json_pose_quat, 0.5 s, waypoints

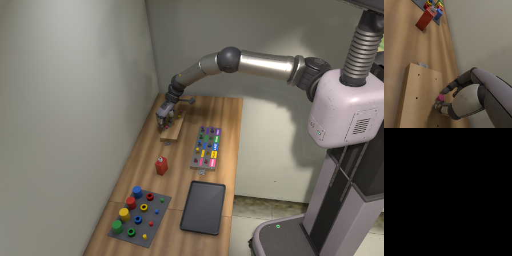R 577 -383 40, 4 2 -100, 86 50 5, 9, tips 12 24 104, 13 55 106, 5 36 62, -8 34 55. Base. Camera 611 619 889, -11 -74 -66, -98 20 -6
{"arm": {"position": [0.577, -0.383, 0.040], "rotation": [0.011, 0.498, 0.867, 0.020], "gripper": 0.009, "thumb": [0.012, 0.024, 0.104], "index": [0.013, 0.055, 0.106], "middle": [0.005, 0.036, 0.062], "ring": [-0.008, 0.034, 0.055]}, "base": [0.000, 0.000, 0.000]}

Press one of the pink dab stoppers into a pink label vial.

{"arm": {"position": [0.576, -0.383, 0.040], "gripper": 0.001, "thumb": [0.012, 0.029, 0.104], "index": [0.014, 0.046, 0.106], "middle": [0.005, 0.037, 0.062]}}
